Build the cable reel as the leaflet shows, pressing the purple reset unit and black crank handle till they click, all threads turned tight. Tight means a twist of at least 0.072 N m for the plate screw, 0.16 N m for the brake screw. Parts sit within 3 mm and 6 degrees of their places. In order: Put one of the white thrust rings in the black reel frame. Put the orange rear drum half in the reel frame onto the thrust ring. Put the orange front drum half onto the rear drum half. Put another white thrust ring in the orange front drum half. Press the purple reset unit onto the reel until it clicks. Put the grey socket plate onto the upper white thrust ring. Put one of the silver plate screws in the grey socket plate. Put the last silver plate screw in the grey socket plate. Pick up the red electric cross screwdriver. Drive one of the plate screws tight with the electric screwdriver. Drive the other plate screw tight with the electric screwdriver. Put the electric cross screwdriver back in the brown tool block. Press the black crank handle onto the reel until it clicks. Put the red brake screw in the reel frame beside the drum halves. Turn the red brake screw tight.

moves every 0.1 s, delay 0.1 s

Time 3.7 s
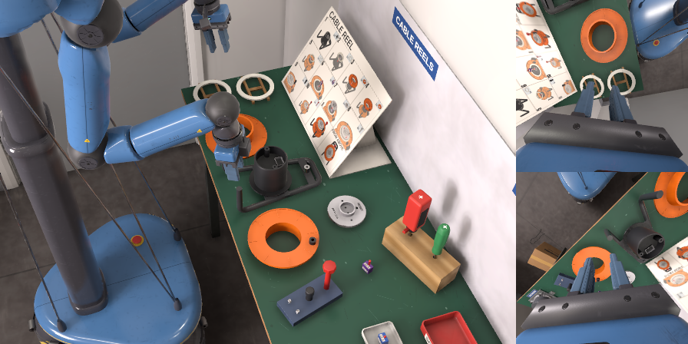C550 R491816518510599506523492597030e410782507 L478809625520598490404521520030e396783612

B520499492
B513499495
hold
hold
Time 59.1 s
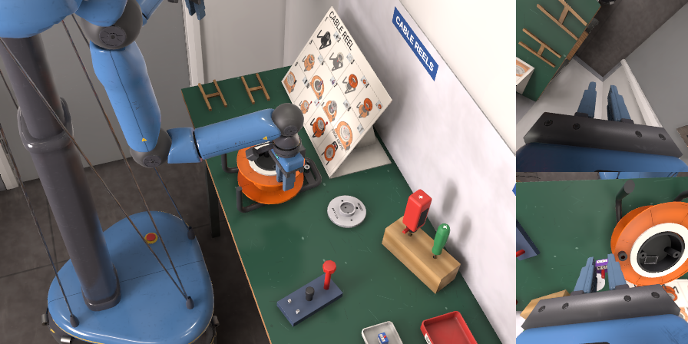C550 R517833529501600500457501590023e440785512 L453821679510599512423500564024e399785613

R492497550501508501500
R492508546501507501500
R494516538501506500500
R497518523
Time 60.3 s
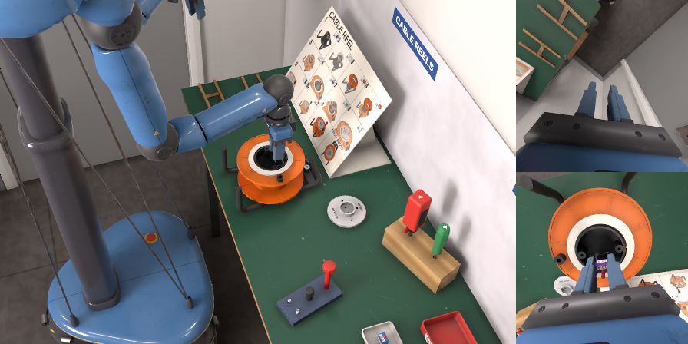C550 R513839554500600500469500595023e443785515 L453821679510599512423500564024e399785613

R501507500
R501514500499501500500
R501514500
R500510500500500500500
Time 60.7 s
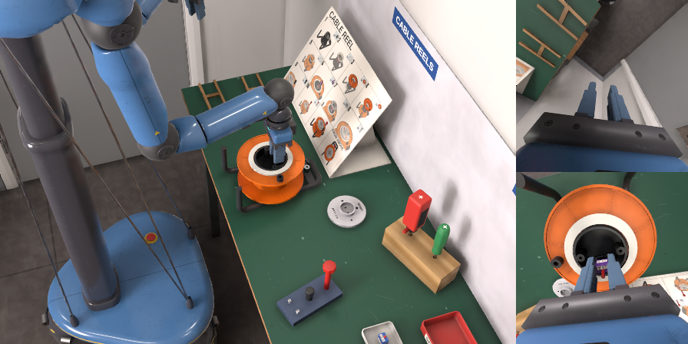C550 R514844554500600499470501595023e444785516 L453821679510599512423500564024e399785613

R500506500
hold
hold
hold
hold
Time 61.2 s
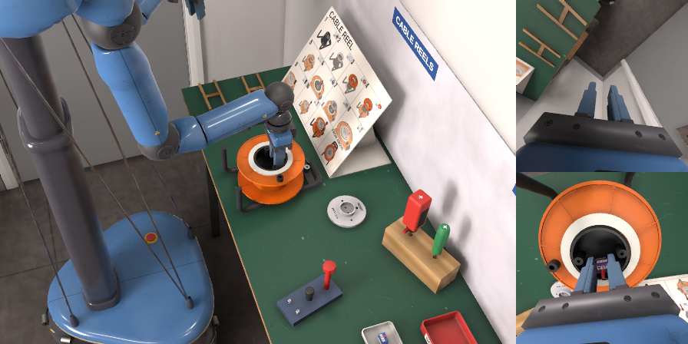C550 R514845554500600499469501595023e444785516 L453821679510599512423500564024e399785613

hold
R501499500
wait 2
R501502500
R501504500
R501506500
R501508500
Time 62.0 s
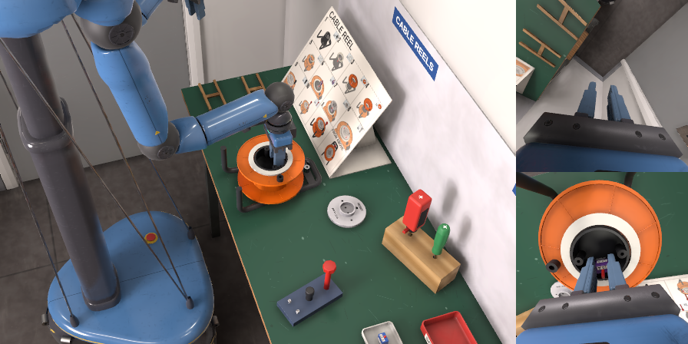C550 R514846554500600500469500595023e444784516 L452820679510599512423500564024e399785613

R501511500
R501512500
R501512500
hold
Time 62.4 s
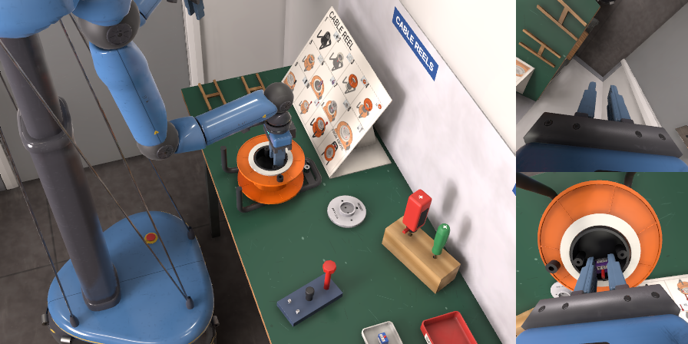C550 R513846554501600500469501595023e444784516 L452820679510599512423500564024e399785613

hold
R501509500
R501505500
R501501500
R501497500
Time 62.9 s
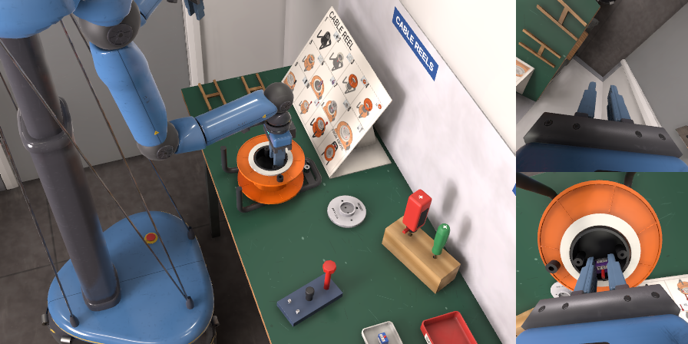C550 R513846554500600500469500595023e443785516 L452821679510599512423500564024e399786613

hold
hold
hold
R500497500500500500510
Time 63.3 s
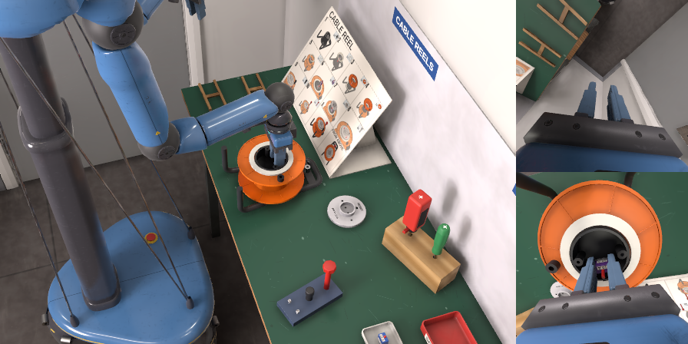C550 R514846554500600500469500595023e443785516 L453820679510599512423500564024e399785613

R500497500500500500506
hold
hold
hold
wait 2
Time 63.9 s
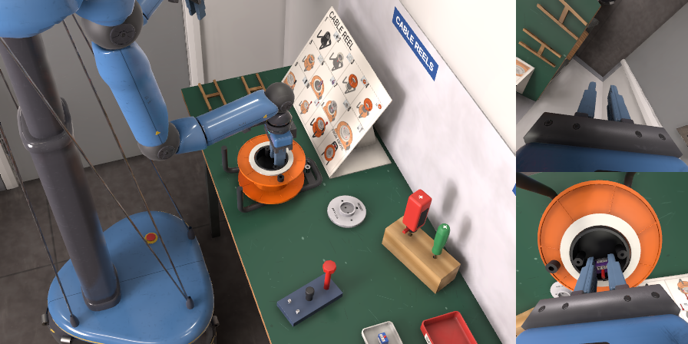C550 R514846554501600500469500595027e444784516 L453821679510599512423500564024e399785613

hold
R499499500
R499490500
R500480498
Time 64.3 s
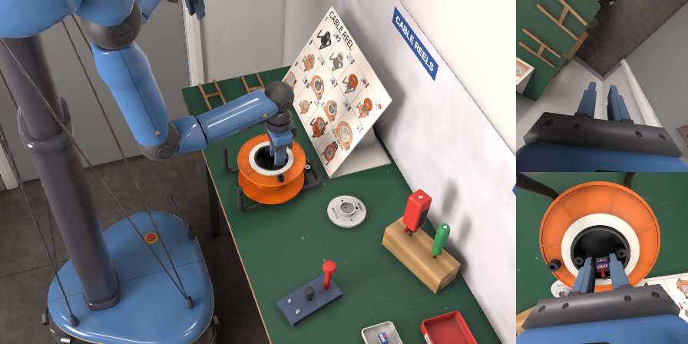C550 R514844554500600500469500595029e443785516 L453821679510599512423500564024e399785613

R504477493500501500500
R509480485500503501500
R517488472500506501500
R523497462500508500500
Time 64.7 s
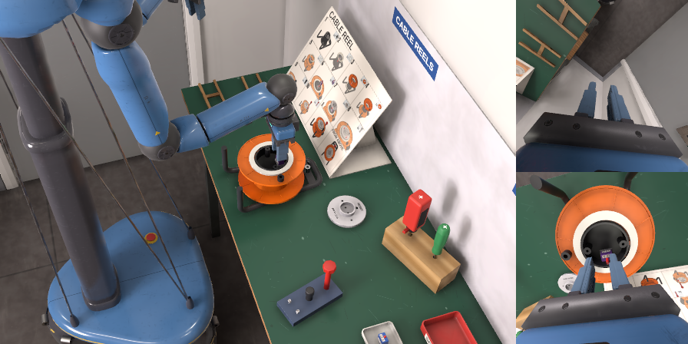C550 R517835549500600500472500596029e445784515 L453821679510599512423500564024e399785613

R525500459500509500500
R523500462499508500500
R517500470499506500500
R511500480500505499500
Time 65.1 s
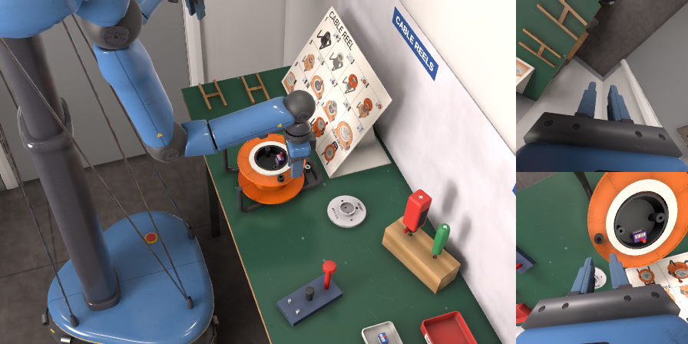C550 R527835532500600500484500599029e450784514 L453821679510599512423500564024e399785613

R505500490
hold
hold
hold
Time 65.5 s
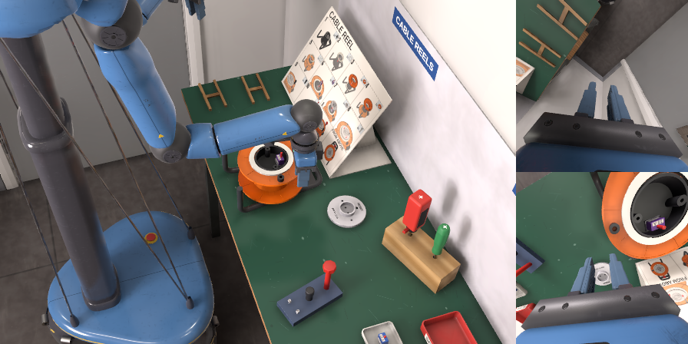C550 R529835528500600500488500599029e451783513 L453821679510599512423500564024e399785613

B500499501
B499494509
B498485525
B496474542
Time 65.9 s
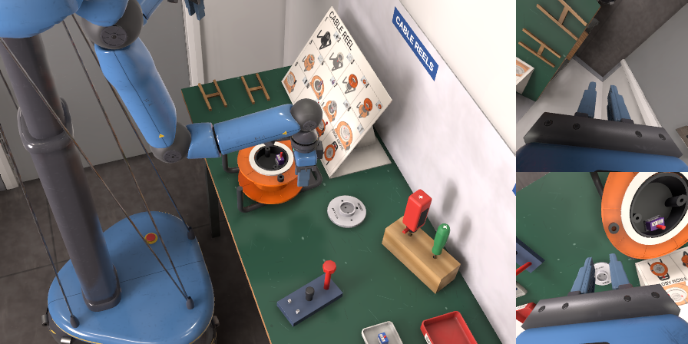C550 R530835530500600500486500599029e452783512 L451821679509599512422500562024e398785610

B495465555
R501500496 B494460562
B494459564
B495461561
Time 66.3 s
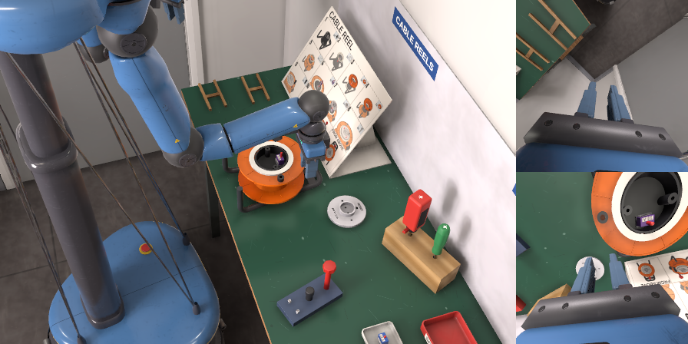C550 R535835537501600500469500595029e463783507 L432820671507599514412500548024e391785593

B496467553
B497477540
R500500503499500500500 B498488522
hold
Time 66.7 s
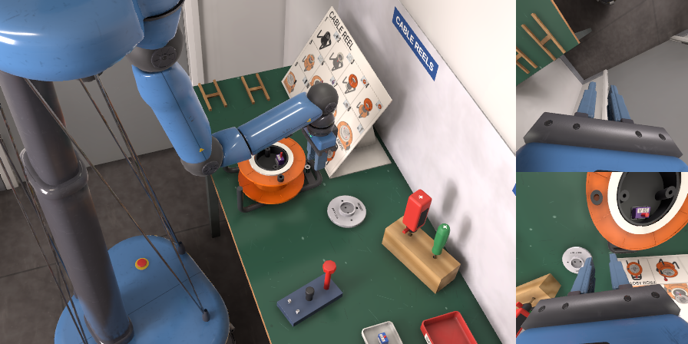C550 R540835544500600500456500590029e471783504 L418820661505599515406500535024e388785581

hold
hold
hold
R500500499
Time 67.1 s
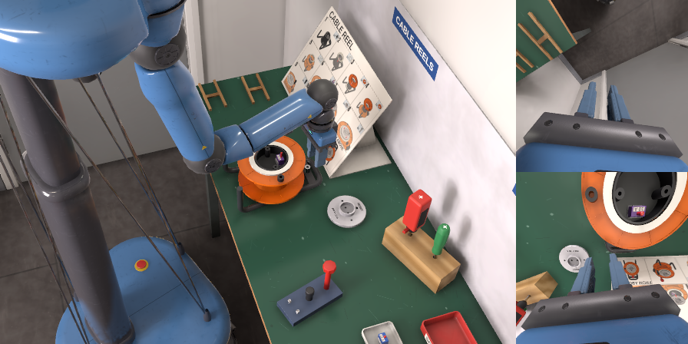C550 R539835546500600499455501589029e470783505 L417821663505599514406500534024e388785581

L501499498
hold
hold
hold
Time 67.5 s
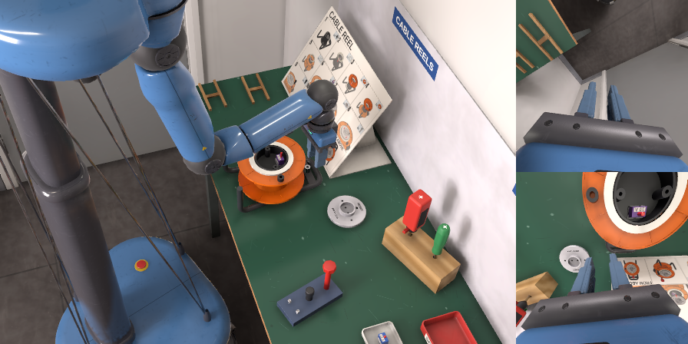C550 R539835545500600500455500589029e470783504 L417820662505599515406500534024e388785581

R507507494500502500533
R517516487500504500500
R526525479500506500500
R532530474500507500500
